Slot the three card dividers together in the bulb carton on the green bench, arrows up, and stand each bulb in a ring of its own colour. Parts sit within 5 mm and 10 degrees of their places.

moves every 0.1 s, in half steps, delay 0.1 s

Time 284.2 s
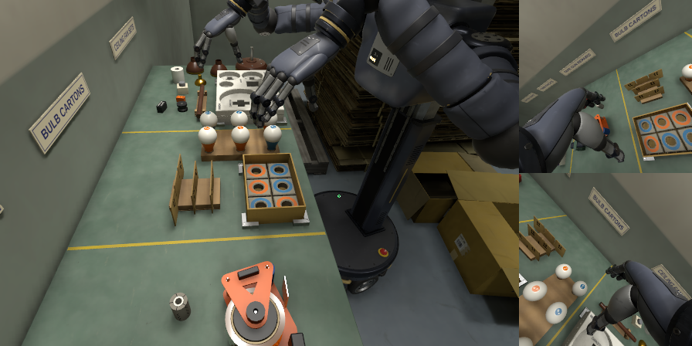C542 R477576455500600500406500466096t515488623i521606624m504606625r487607622l472604602e511567533 L516562363500600500594500534096t515512623i521394624m504394625r487393622l472396602e598554333

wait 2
Ri501500500r500489501l500498501
Ri502500500m501500500r500458494l502476507
Ri502500500m502500500r502437467l506446496
Rm502500500r503451448l507440468
Rl505463455
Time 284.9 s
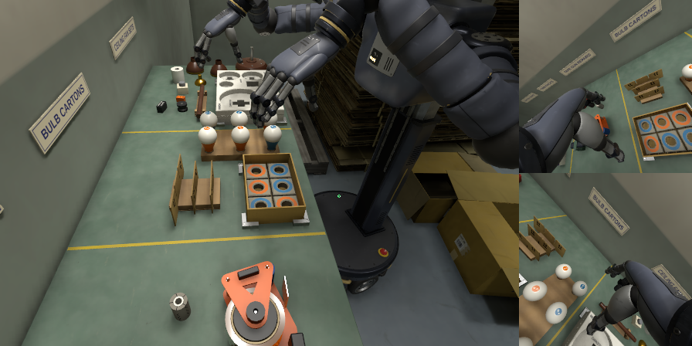C542 R477576455500600500406500466096t515488623i523605624m505606625r488561612l474575609e511567533 L516562363500600500594500534096t515512623i521394624m504394625r487393622l472396602e598554333

Rl501490466
Rl500500486
Rr500501495l500501494 Lt500499500i500501500m500501500r500501500
L490506503500502500500t500491501i500509501m500509500r500509500l500507504
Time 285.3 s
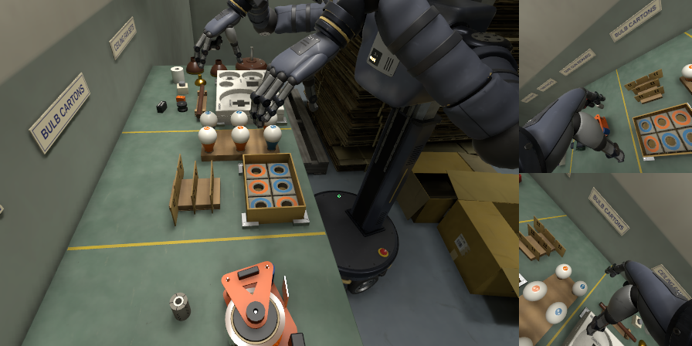C542 R477576455500600500406500466096t515488623i523606624m506606625r490540571l478538563e511567533 L516562363500600500594500534096t515512623i521394624m504394625r487393622l472396602e598554333

L477514507500504500500t500488501i500513501m500512500r500512500l500509505
Rr500500499 L455528513500508502500t500485501i500514501m500512500r500512500l501509504
L436542517498512504500t500487500i500512500m500512500r500512500l501510504
L422552521498516504500t500488500i500511500m500512500r500512500l500508502
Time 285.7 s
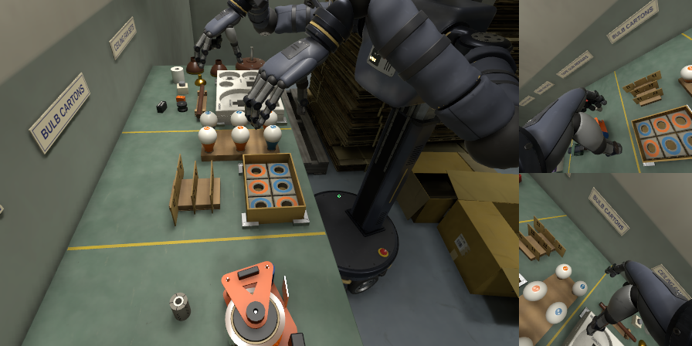C542 R477576455500600500406500466096t515488623i523606624m506606625r490541566l479539560e511567533 L511565364499600500595501531078t515500624i521408626m504406625r488405622l472404607e595556335

L416556524498516504500t500487500i500510500m500512500r500512500l500513501
L414558524498516504500t500488500i500511500m500512500r500512500l500512500
L412556524500516504500t500490500i500512500m500512500r500512500l500512500
L412556524500516504500t500491500i500506500m500511500r500511500l500505500
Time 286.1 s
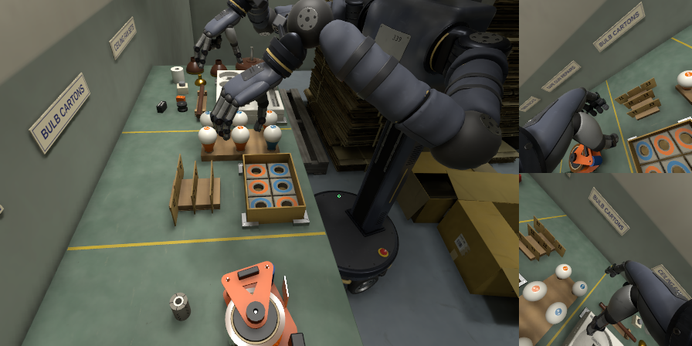C542 R477576455500600500406500466096t515488623i523606624m506606625r490541566l479539560e511567533 L493577369497600499598503520047t515484625i521422626m504421625r488421622l473420609e585561341

L412556524498516504500t500498500i500506500m500505500r500505500l500505500
L412558524499516506500t500497500m500504500r500503500l500504500
L412558524499518506500t500498499i500503499m500501499l500504500e449512550
L414556524499518506500t501489498i500506499m500504499
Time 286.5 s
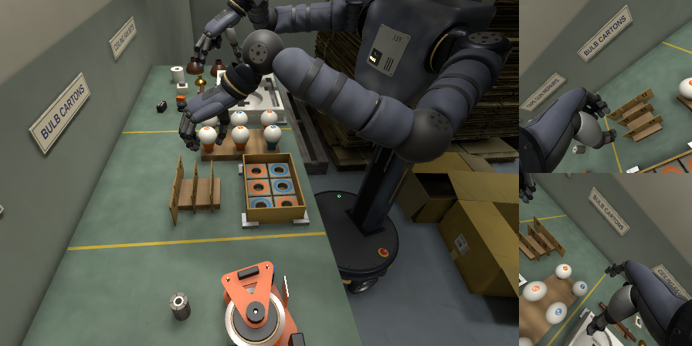C542 R477576455500600500406500466096t515488623i523606624m506606625r490541566l479539560e511567533 L474589374495600500600505508031t515477625i521431626m504431625r488430622l472427609e573566350

L414556524499518506500t500498500i500502500m500501500
L428566520498516504500t500494499i500504499m500502500
L449578514t499504501i500497501m500499501
L474574505
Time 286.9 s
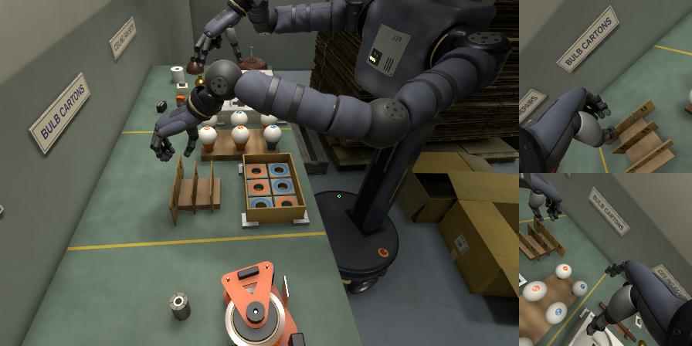C542 R477576455500600500406500466096t515488623i523606624m506606625r490541566l479539560e511567533 L456602379493600500600507494022t516471624i521435625m504433625r488431622l472430609e562568364

L492558501
L500532498i500499500
L500512500500500502500
L500502500
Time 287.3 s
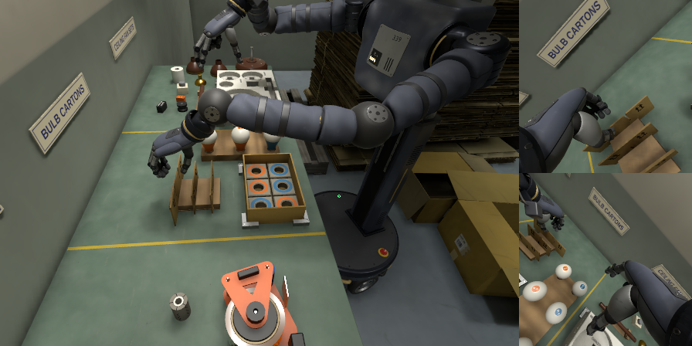C542 R477576455500600500406500466096t515488623i523606624m506606625r490541566l479539560e511567533 L453615380492600500599508493027t515474624i521432626m504433626r488431622l472430609e560573369

hold
Lt500499500i500502500m500502500r500501500l500501500
L500508500t500495500i500506500m500506500r500505500l500505500
L500524500i500506500r500505500
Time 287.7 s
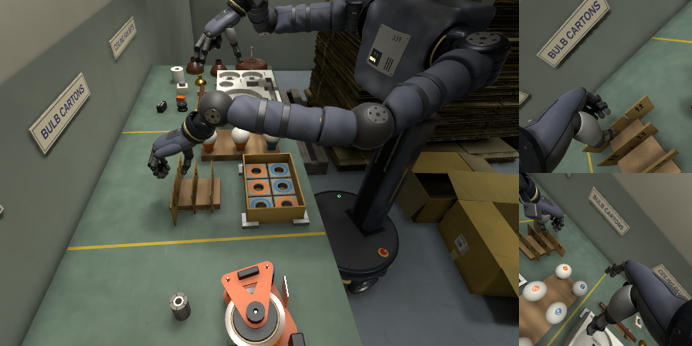C542 R477576455500600500406500466096t515488623i523606624m506606625r490541566l479539560e511567533 L453615380491600500599509493026t515474624i521433626m504433626r488431622l472430609e560573369

L500536502t500495500i500507500m500506500r500505500l500505500
L498538502t500496500i500507500m500506500r500505500l500505500
L498528500t500496500i500507500m500506500r500505500l500505500
L500514500t500496500i500507499m500506499r500505500l500505500
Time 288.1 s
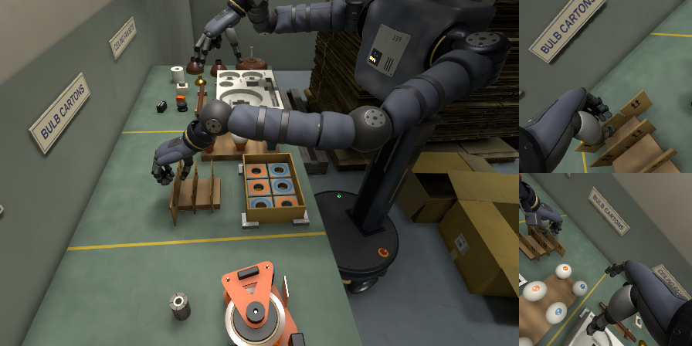C542 R477576455500600500406500466096t515488623i523606624m506606625r490541566l479539560e511567533 L453622380491600500599509493012t515468624i521441626m504441626r488438622l472436609e560576370

Lt500495500i500506499m500506499r500505500l500505500
Lt500495500m500505500r500505500l500505500
Lt500499500i500501500m500499500r500507500l500507500
L500488500t501493497i500504498m500500499r500508500l500507500
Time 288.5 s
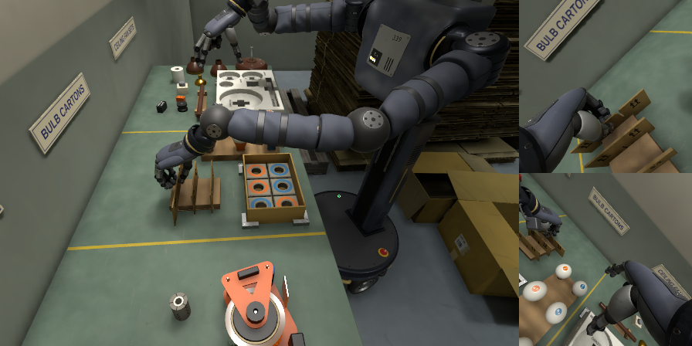C542 R477576455500600500406500466096t515488623i523606624m506606625r490541566l479539560e511567533 L453624380491600500599509493001t515464625i521447626m504448625r488444622l472443609e560577371

L500472500t501487495i499508497m500501498
L500452500t502484494i499509496m500503498
L500436500i499510496r501503498e501468488
L508422501t501486495i499511496m500503499r501504498l501501500e503460477
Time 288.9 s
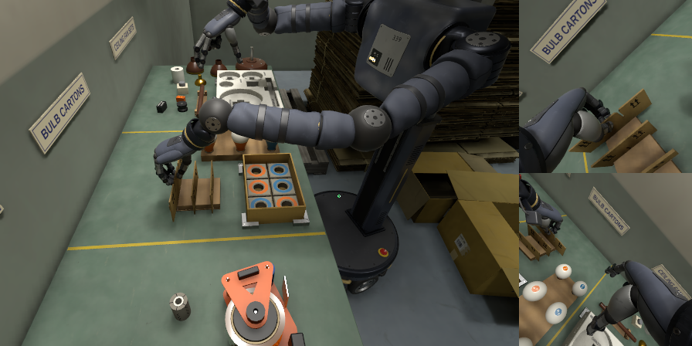C542 R476576455500600500406500466096t515488623i523606624m506606625r490541566l479539560e511567533 L453618380491600500599509493000t515461624i521447625m504448624r487451622l472450609e560575370

L521410504e512464468
L547428505r500502499
L581464507498500500500
L603494506
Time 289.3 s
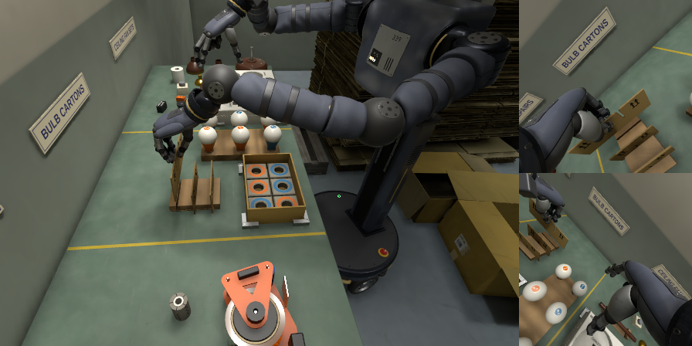C542 R476576455500600500406500466096t515488623i523606624m506606625r490541566l479539560e511567533 L457601381491600500599509493000t515462624i521448626m504449624r488452622l473451609e563568363

L610502508498500498500
L608504510498500498500
L608506514498502498500e572508445
L608506512498502498500
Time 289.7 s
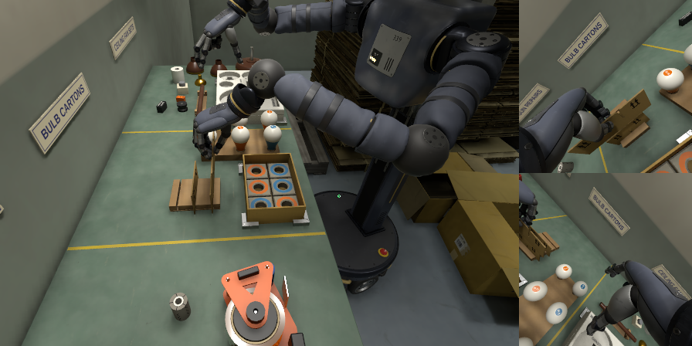C542 R477576455500600500406500466096t515488623i523606624m506606625r490541566l479539560e511567533 L480600383490600497599509494000t515462624i521448626m504449624r487452621l473451609e579573348

L608506510498500498500
L604506510498500496500
L600508511498500496500
L578516509
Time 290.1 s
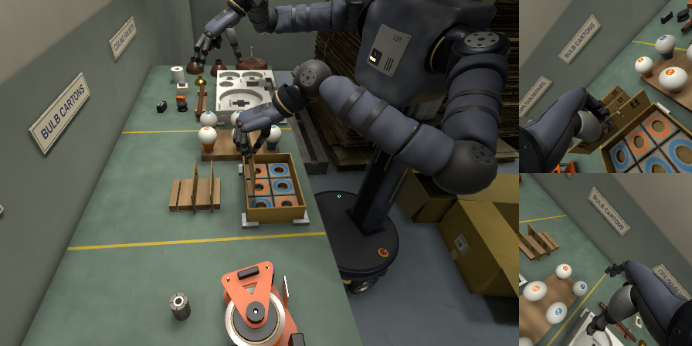C542 R477576455500600500406500466096t515488623i523606624m506606625r490541566l479539560e511567533 L503601385491599495599509493000t515462624i521448626m504449624r487452621l473451609e594574338

L549524504
L522522501
L508512501
hold
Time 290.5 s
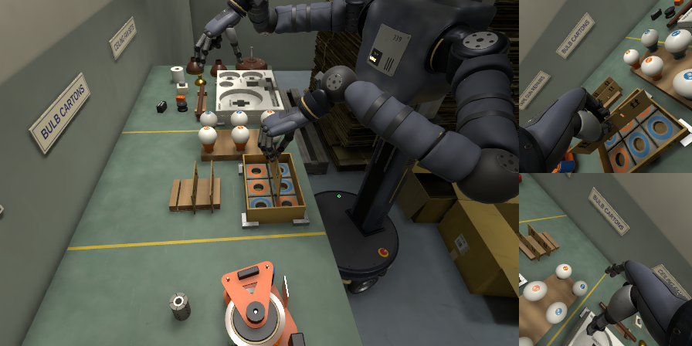C542 R477576455500600500406500466096t515488623i523606624m506606625r490541566l479539560e511567533 L515605386492599494599508493000t515462624i521448626m504449624r487452621l473451609e603575335

hold
L500500500
L496506500506500499500
L494510499510500497500
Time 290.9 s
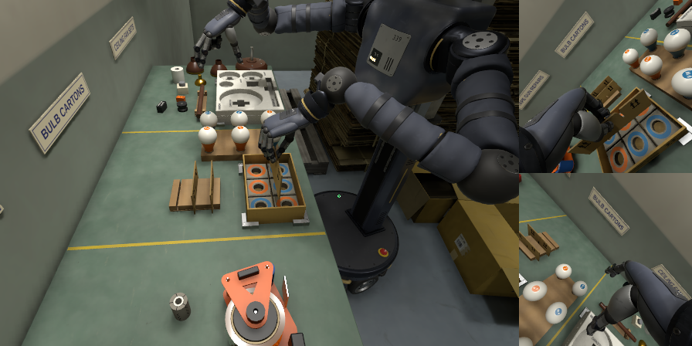C542 R477576455500600500406500466096t515488623i523606624m506606625r490541566l479539560e511567533 L515606386492600495599508493000t515462624i521448626m504449624r487452621l473451609e603575335

L496512498508500497500
L500510498
L500512500
L500512502t500486495i499511495
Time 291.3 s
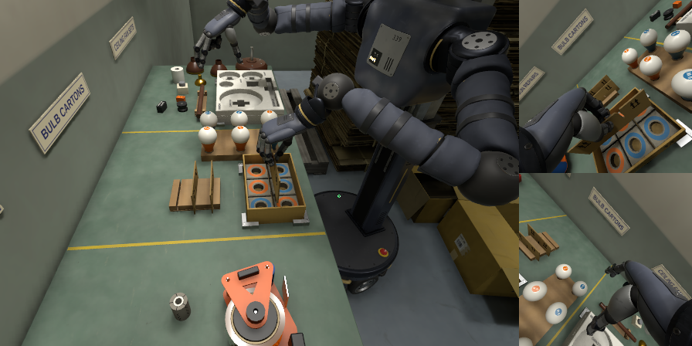C542 R477576455500600500406500466096t515488623i523606624m506606625r490541566l479539560e511567533 L514608386494600499600506493000t515462624i521448626m504449624r487452621l473451609e604576335

L500512504
L501510506
L500514504504500502500
L500520498506500501500e512500497
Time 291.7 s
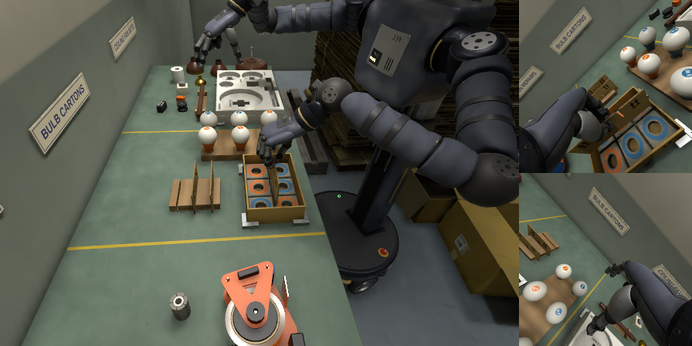C542 R477576455500600500406500466096t515488623i523606624m506606625r490541566l479539560e511567533 L514611387493600500600507493000t515462624i520448625m504449624r487452621l473451609e604578335

L501526494506500501500
L501528494
L502530496504500500500
L500528498
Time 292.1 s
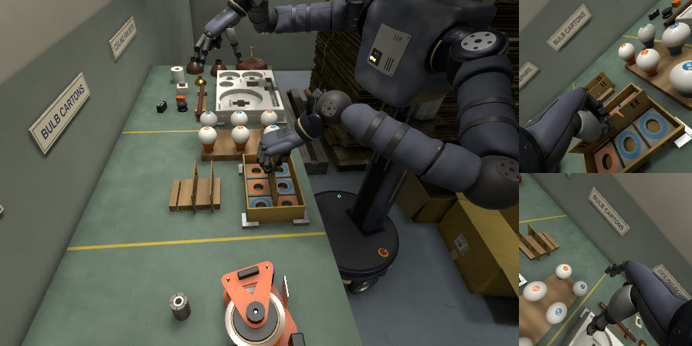C542 R477576455500600500406500466096t515488623i523606624m506606625r490541566l479539560e511567533 L514617386493600504600508493000t515462624i520448625m504449624r487452621l473451609e607579335

L500518500
hold
hold
L500498500
hold
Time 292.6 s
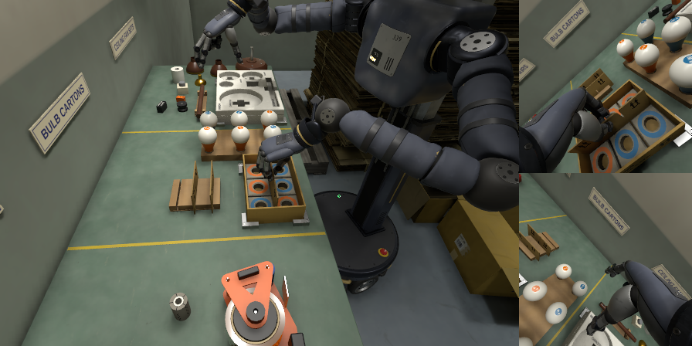C542 R477576455500600500406500466096t515488623i523606624m506606625r490541566l479539560e511567533 L514620386493600504600507494000t515462624i520448625m504449624r487452621l473451609e608580335

hold
L500508500
L498516502502500498500
L498518502
L500514500500500500500
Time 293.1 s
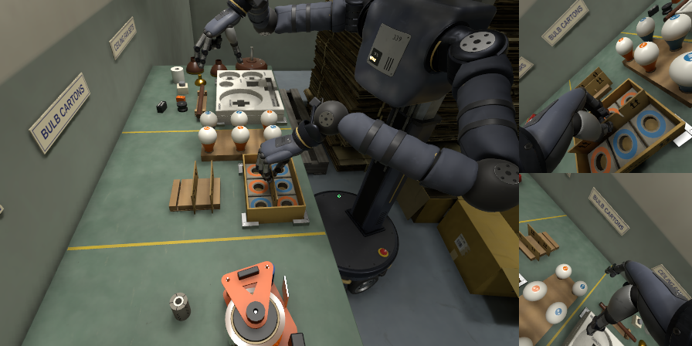C542 R477576455500600500406500466096t515488623i523606624m506606625r490541566l479539560e511567533 L514622386494600505600507494000t515462624i520448625m504449624r487452621l473451609e607581335

L500510500
hold
hold
R500500500
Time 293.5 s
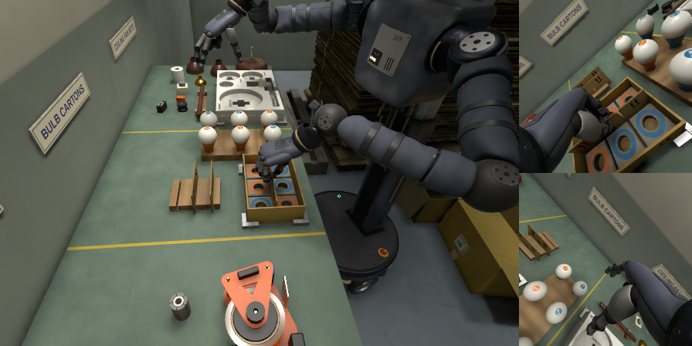C542 R477576455500600500406500466096t515488623i523606624m506606625r490541566l479539560e511567533 L514623386493600505600507494000t515462624i520448625m504449624r487452621l473451609e607582336

L500502500t500490497i500508497m500501500r500501500
Lt500496499i500503499r500501500
L500500500t500501500i500499500m500499500r500499500l500499500
Lt500502500i500498500m500498500r500498500l500497500
L500498500t500503500i500497500m500496500r500495500l500496500
L500484500t500504500i500496500m500495500r500495500l500495500
